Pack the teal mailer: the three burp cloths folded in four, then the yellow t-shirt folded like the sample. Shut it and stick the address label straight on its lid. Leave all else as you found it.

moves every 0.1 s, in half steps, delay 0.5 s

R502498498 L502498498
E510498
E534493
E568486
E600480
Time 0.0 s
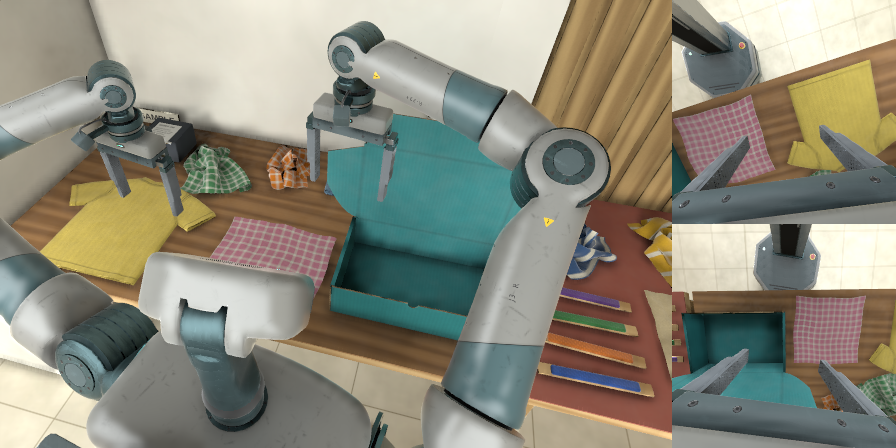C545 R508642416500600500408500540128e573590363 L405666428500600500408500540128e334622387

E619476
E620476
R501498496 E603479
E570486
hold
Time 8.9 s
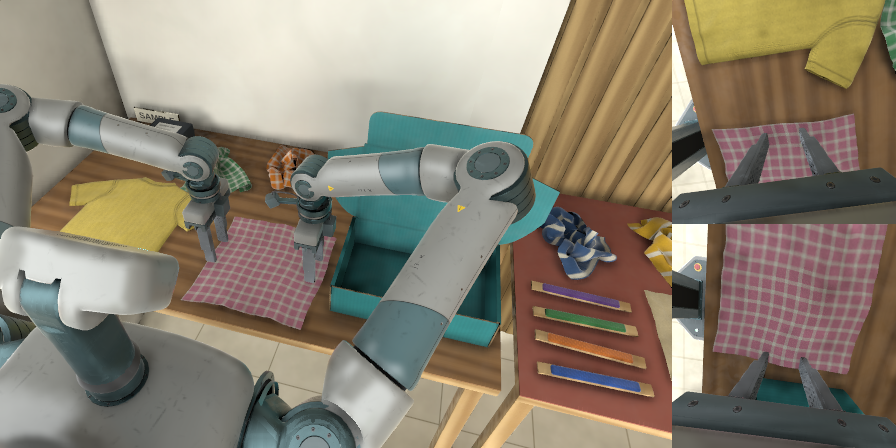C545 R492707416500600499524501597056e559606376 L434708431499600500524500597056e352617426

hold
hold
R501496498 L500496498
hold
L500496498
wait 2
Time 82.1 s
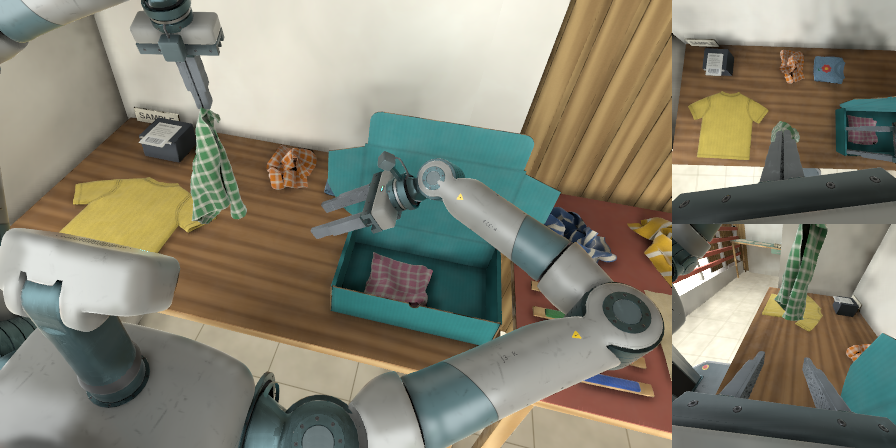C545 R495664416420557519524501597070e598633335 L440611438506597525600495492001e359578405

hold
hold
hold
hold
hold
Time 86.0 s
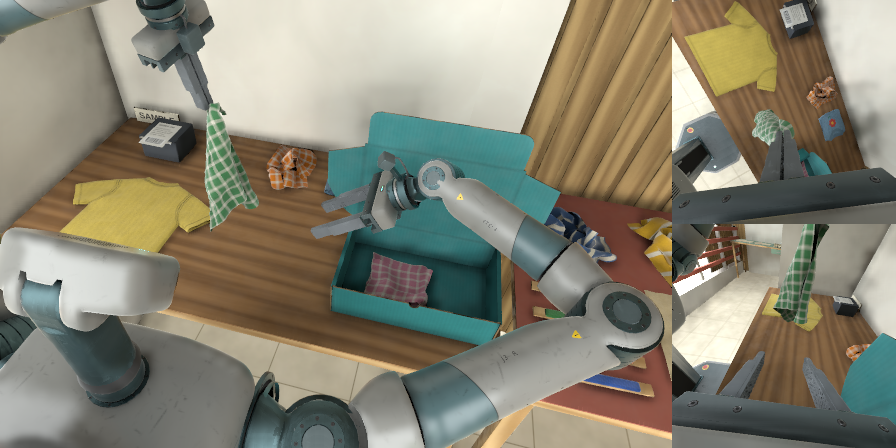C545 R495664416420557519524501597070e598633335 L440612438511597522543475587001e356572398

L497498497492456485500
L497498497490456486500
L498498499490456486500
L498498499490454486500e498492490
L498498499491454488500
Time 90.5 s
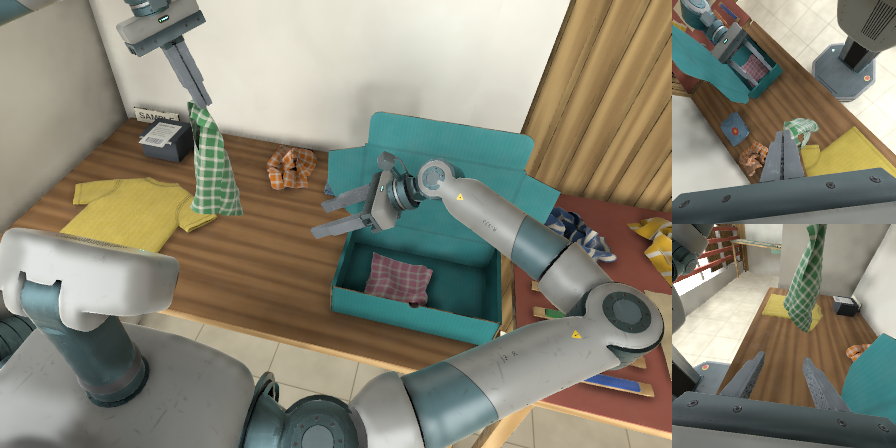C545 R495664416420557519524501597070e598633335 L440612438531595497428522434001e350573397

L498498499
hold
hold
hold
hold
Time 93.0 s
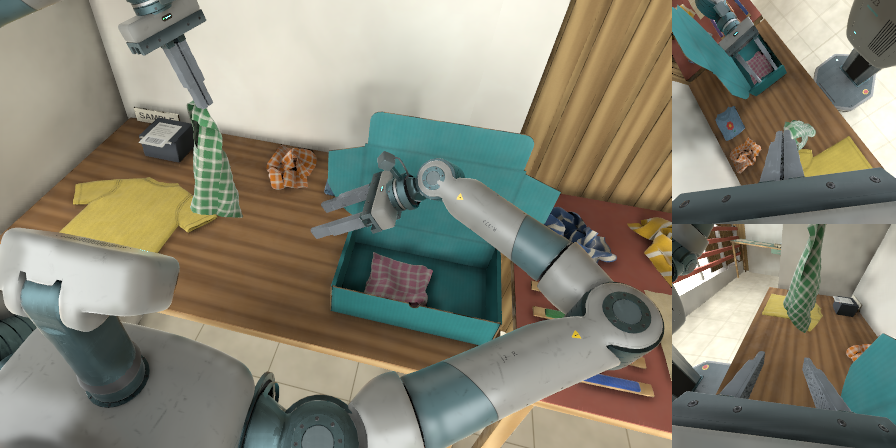C545 R495664416420557519524501597070e598633335 L440612438530595495436517425001e351573397

hold
hold
hold
hold
hold
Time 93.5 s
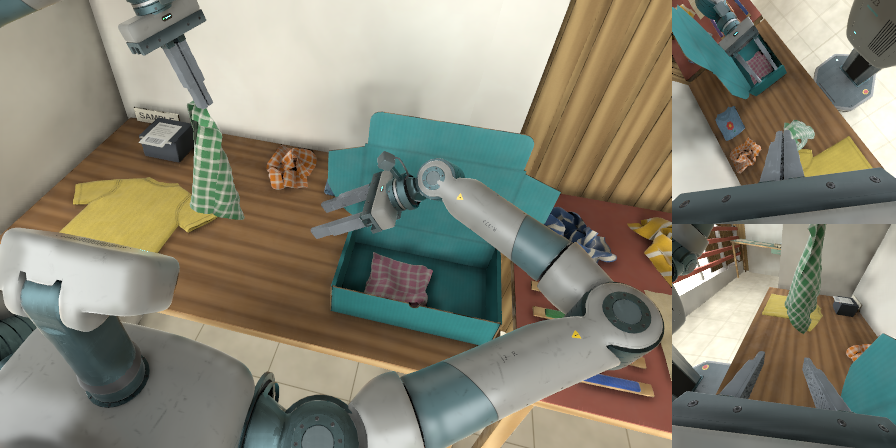C545 R495664416420557519524501597070e598633335 L440612438530595495436517425001e351573397

hold
hold
hold
hold
R488494503503506505497 L496494501500494500500
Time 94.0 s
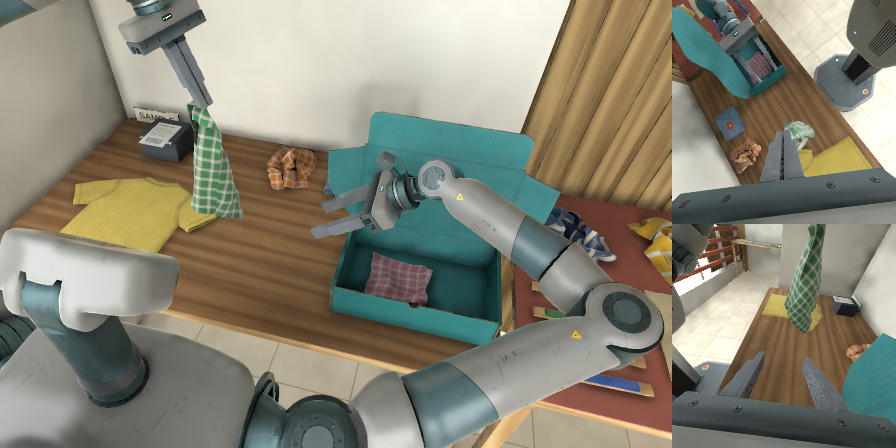C545 R495664416420557519524501597070e598633335 L440612438530595495436517425001e351573397

R477492506506512509493 L493488506500488500500
R469490510507516513500 L492482508500482500500
R467490510508518515497 L492480510500480500500
R466492512506518517500 L492480510500480500500
R464492513506518517497e500500498 L492482510500482500500e503502503
R464494513508518515500 L492482510502482500500
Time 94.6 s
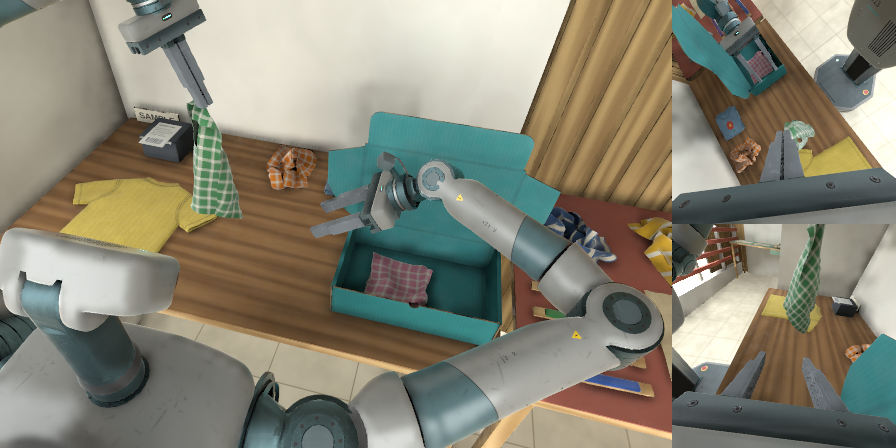C545 R493664417420555522526500596063e598634334 L440611438530595496438517423001e351573397

R465492515508518515497 L492482510501482498500
R463492515508518515500 L492480510501480498500
R462494513508518517496 L492480510500480500500
R461496516508518515500 L494480510500480500500
R461496516508518515500 L494482510500482500500
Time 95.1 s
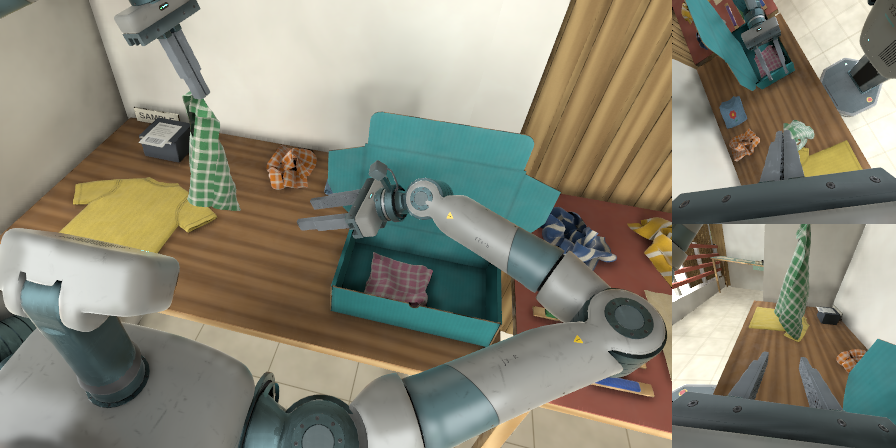C545 R487662420418545535539499592057e599634333 L439607441531595500449517416001e352572396

R460496514508516515500 L492482510500482500500
R459496510507514513500e449378535 L490482511500484500500
R462496511509514512497e433370545 L490480509500484500500e509498502
R463498517509516510500e427386555 L490480511500482500500
R463498524511518510500e431418562 L491478513500482500500
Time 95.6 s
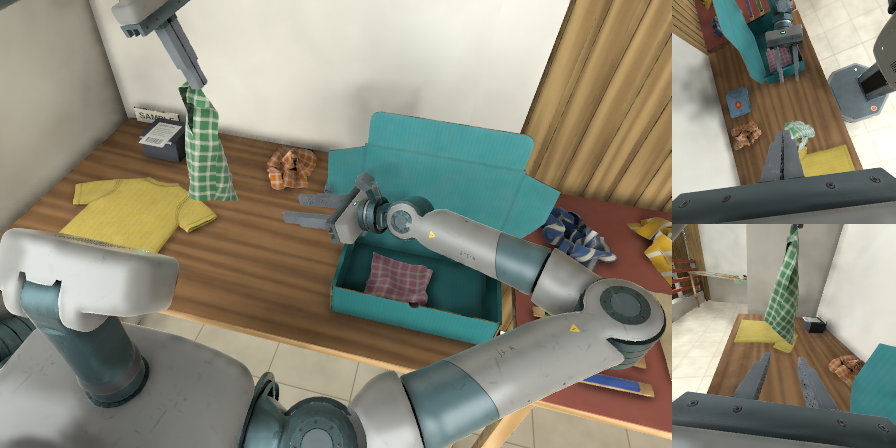C545 R479662424419534548551499586050e597628335 L438604443531595505461517409001e352570394

R459498526511520510500e437452571 L491478515500482500500
R457500525511520512497e444482575 L493476514502482500500
R457500525511518512500e453504577 L493476512502480500500
R457500525511518512500e461524576 L492478510500480500500
R459498525511518512500e465538575 L494482510500480500500
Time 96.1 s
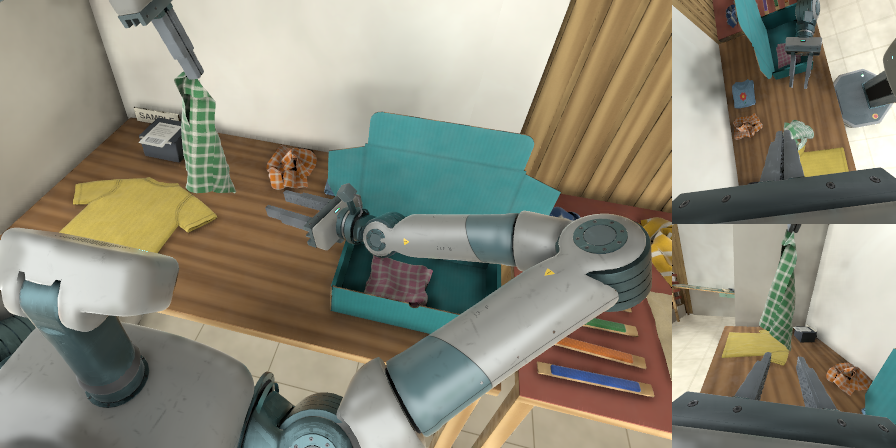C545 R471661427422523558559499580047e584605345 L436600446530595508473517405001e354569393

R461500524511518512496e469550574 L496486507500482500500
R464500523511518512500e472560571 L497488505502482500500
R466498523509518512500e477564565 L498490500502484500500
R471498524508516508500e479564557
R474498527506514507500e479550548
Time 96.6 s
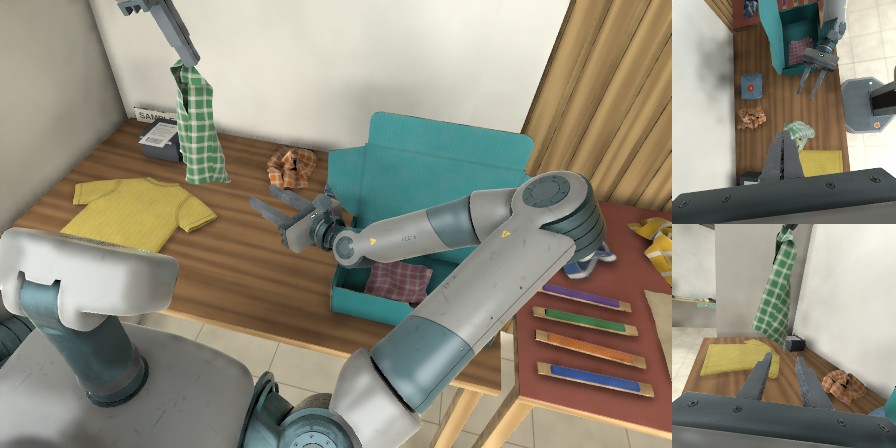C545 R462661433429512570570498571044e574604360 L435596449529595512486517402001e356567391

R478498528505512505500e474536544
R483498523505510503500
R489498513
R495498505502502501500
hold
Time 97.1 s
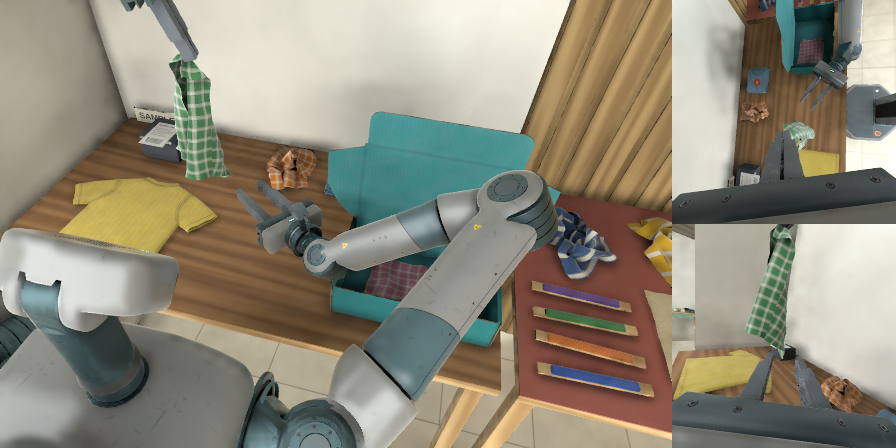C545 R455662438438503578578499562040e568616373 L435594450527595516496517402001e357566390

hold
hold
hold
hold
hold
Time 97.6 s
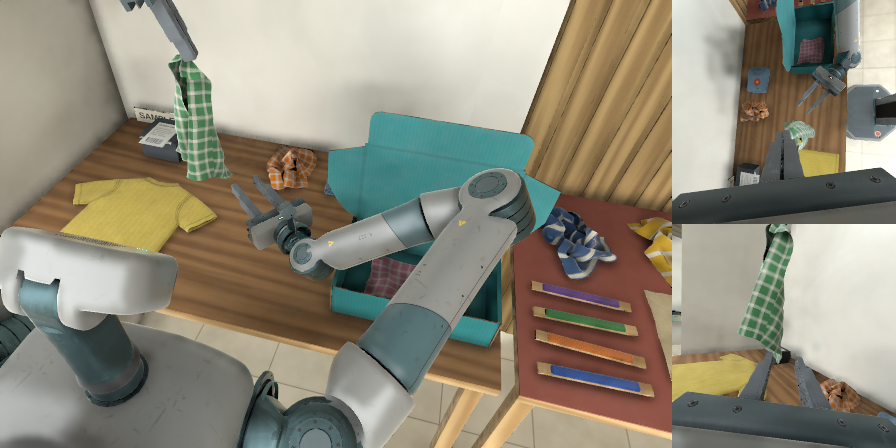C545 R453662442441500581581499559040e565618377 L435594450527595516496517402001e357565390

L501500498
hold
hold
hold
hold
hold
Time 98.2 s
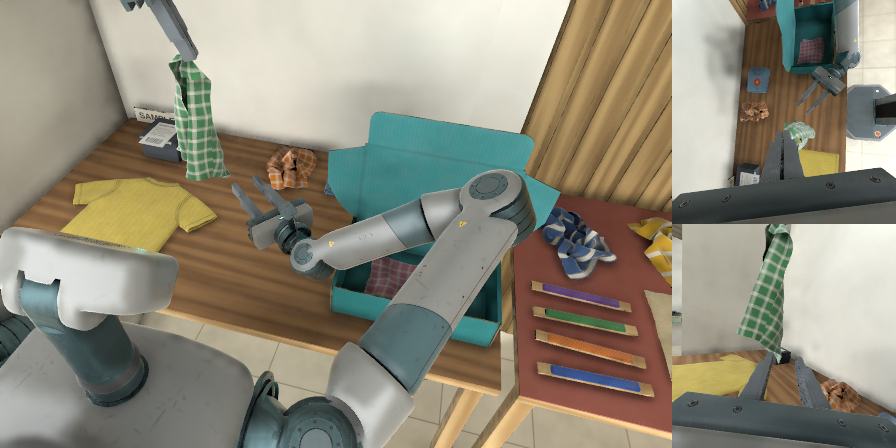C545 R453662442441500581581500559040e565619377 L435594450527595516496517402001e357565390

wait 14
R489502505
R477508514
R468512522 L500498498
R465512525
R468508528
R470502528
R472500529
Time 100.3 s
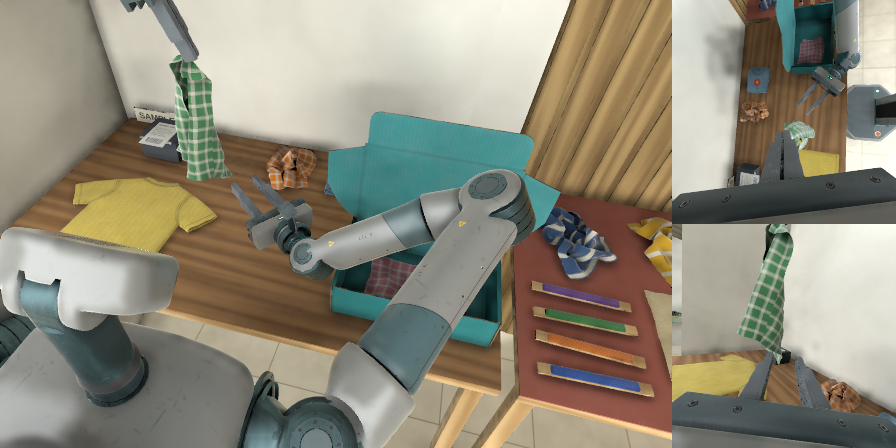C545 R452662443441500581581500559040e564619379 L435594450527595516496517402001e357565390

R472498529e468496520
R473498531
R475496531500500500490
R482490521
R490484509500500500491
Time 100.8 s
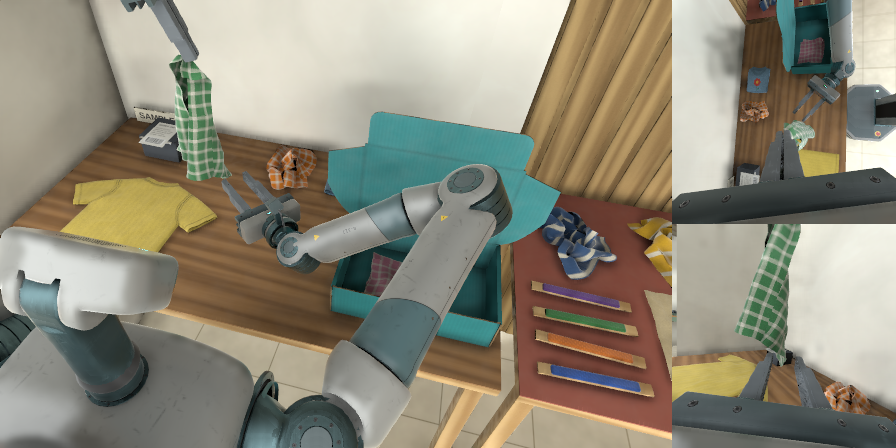C545 R445664449441500581581500559040e557621385 L435594450527595516496517402001e357565390

R496478499
R499476496
hold
hold
hold
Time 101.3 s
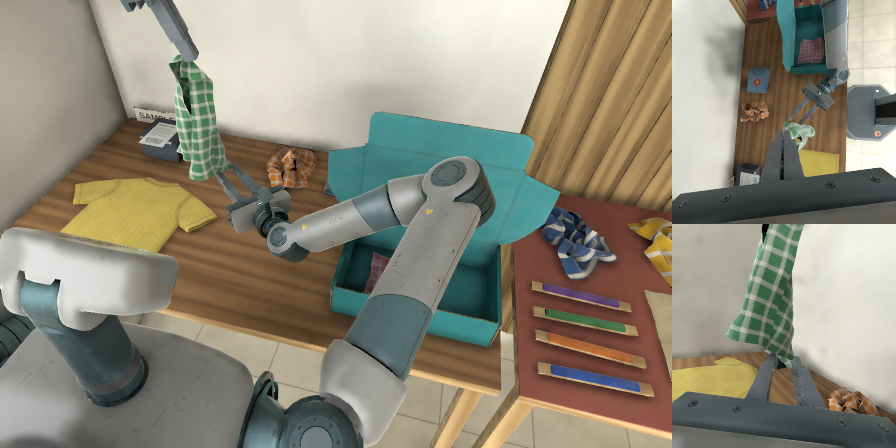C545 R440663455441500581581500559020e552620387 L435594450527595516496517402001e357566390

R500496498500500500490
hold
R500496498
R500496498
hold
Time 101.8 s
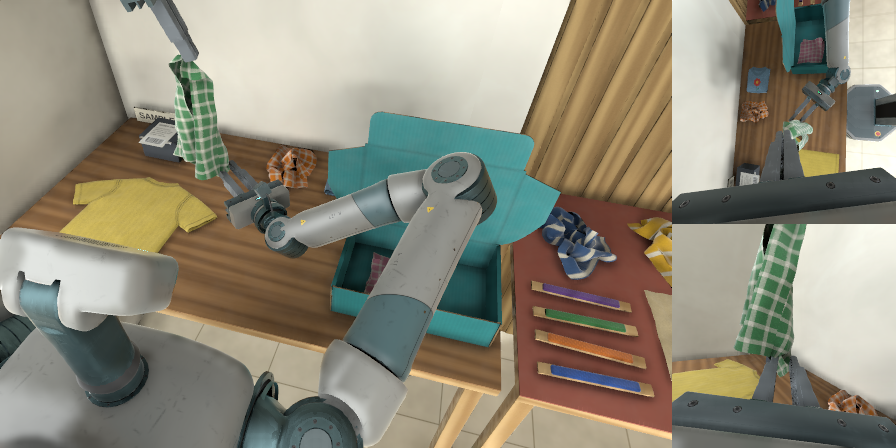C545 R440661455441500581581500559020e552618387 L435594450527595516496517402001e357566390

hold
hold
hold
hold
hold
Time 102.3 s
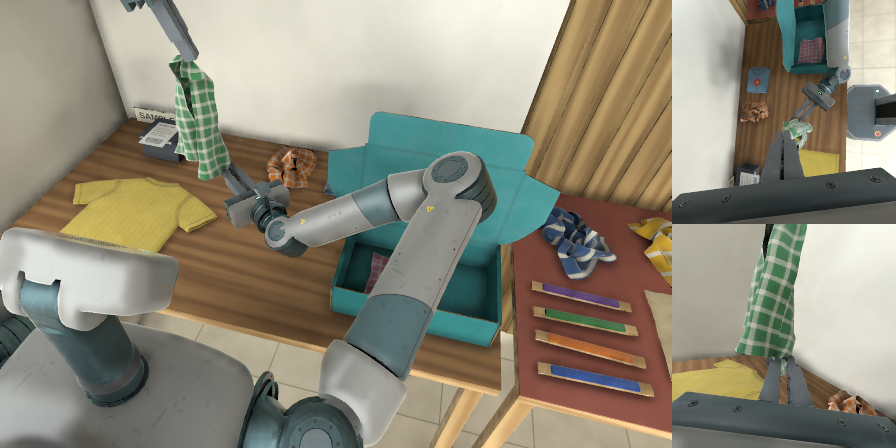C545 R440660455441500581581500559010e552617387 L435594450527595516496517402001e357566390

hold
hold
hold
hold
hold
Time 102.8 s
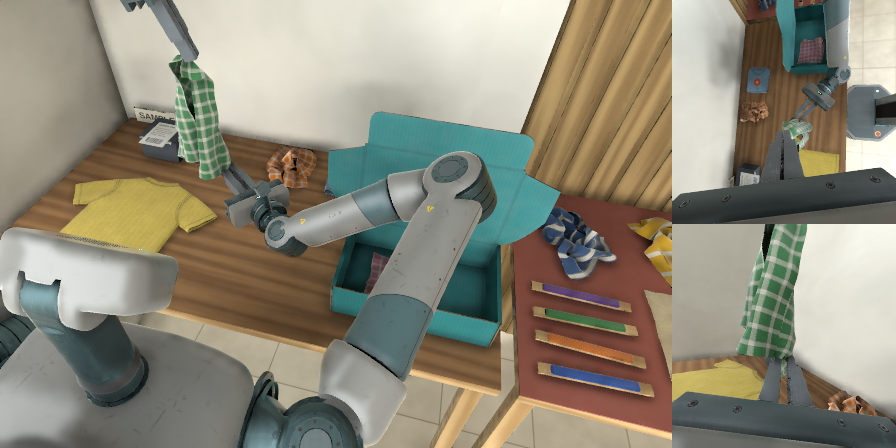C545 R440660455441500581581500559010e552617387 L435594450527595516496517402001e357566390

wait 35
R501498498500500500495
R501496498500500500495
hold
hold
hold
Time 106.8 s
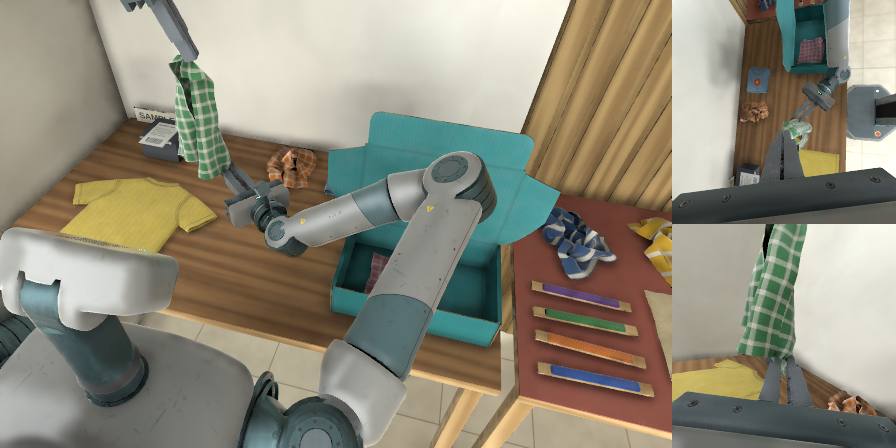C545 R440660455441500581581500559010e552617387 L435594450527595516496517402001e357566390

hold
hold
hold
hold
hold
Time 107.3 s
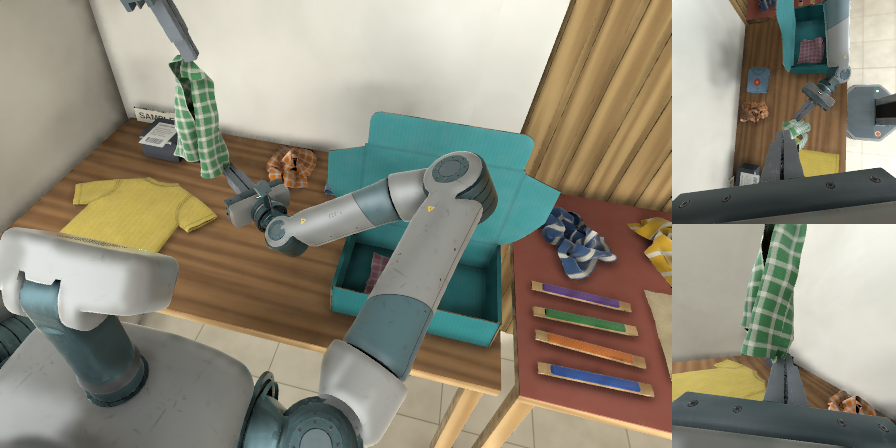C545 R440660455441500581581500559002e552617386 L435594450527595516496517402001e357566390

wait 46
R501498498
hold
hold
R509498485497496495500 L497500488498500499500
R515500476494492491500 L495502481495502497500
R521498466491488488500 L491504473495504497500
R522500462490486486500 L493506471495504497500
R524500463490486486500 L491508473497504497500
